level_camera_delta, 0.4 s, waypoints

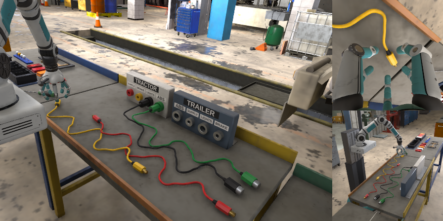R -549 568 1208, -3 99 12, -39 -12 91, 78, tips 0 -47 147, 44 -15 147, 28 38 147, -28 38 147, -44 -15 147. Base. Camera 1493, 3 46 89, 100 -7 0

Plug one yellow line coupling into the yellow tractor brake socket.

R501544503500499500501t500501500i499500500m500499500r501499500l501500500 B500500500
